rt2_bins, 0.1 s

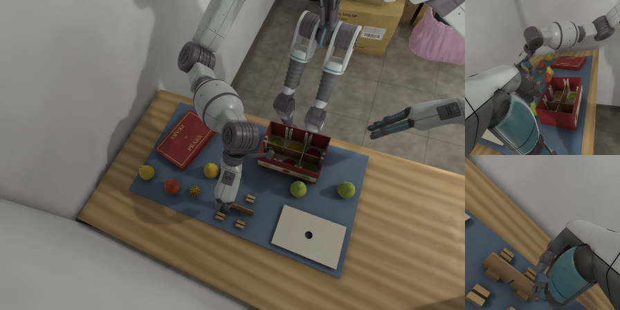R 786 53 112, 10 -18 -98, 97 22 6, 17, tips 21 39 153, 30 77 154, 5 77 154. L 385 401 274, -9 -33 -94, -72 68 -17, 119, tips 21 14 152, 30 -130 154, 6 -130 154. Base. Camera 929 300 965, -30 -34 -89, -55 83 -13

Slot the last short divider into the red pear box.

0 129 127 128 127 127 127 218 128 128 128 128 128 128 128 128 128 128 128 128 128 128 128 0 128 128 128 128 128 128 128 128 128 128 128 128
